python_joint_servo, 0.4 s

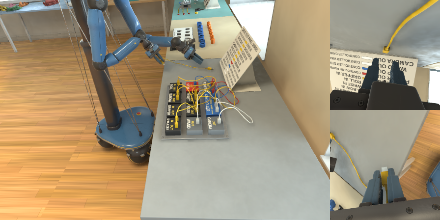R joints -31 -18 133 -13 -86 -90, 389 -89 96, 52 5 -85, -74 -47 -48, 15. L joints -27 18 76 -13 -41 -163, 669 -46 60, 77 -23 -59, 28 96 -1, 26. Torso joints 697. Base. Camera 588 -1605 807, -11 79 -60, 99 7 -9
right.servo_j([-0.545, -0.322, 2.329, -0.233, -1.501, -1.575])
right.gripper.move(0.015)
left.servo_j([-0.470, 0.312, 1.331, -0.224, -0.724, -2.852])
left.gripper.move(0.026)
torso.move(0.697)
base.move(0.000, 0.000, 0.000)

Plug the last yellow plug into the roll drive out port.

right.servo_j([-0.542, -0.321, 2.329, -0.231, -1.500, -1.577])
right.gripper.move(0.000)
left.servo_j([-0.471, 0.330, 1.274, -0.243, -0.688, -2.841])
